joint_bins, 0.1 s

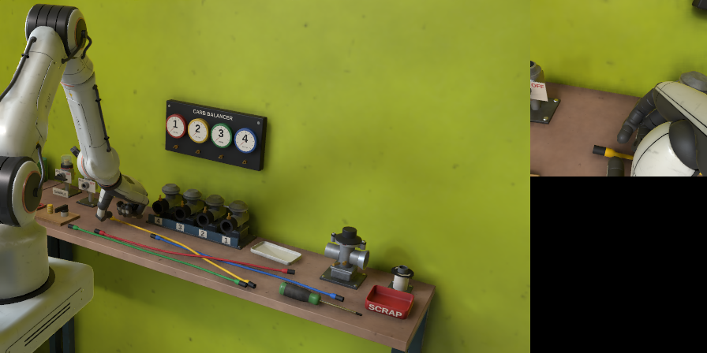R joints -11 41 111 26 -19 25, 719 143 15, 18 35 -92, 91 -42 1, 10, tips 24 44 154, 25 90 157, 9 61 106, -14 57 94, -30 55 84. Torso joints 576. Base. Camera -766 -673 724, 92 23 -32, 27 -96 7

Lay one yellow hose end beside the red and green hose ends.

127 128 127 130 128 126 19 128 128 128 128 128 128 128 128 128 128 128 128 128 128 128 128 128 128 128
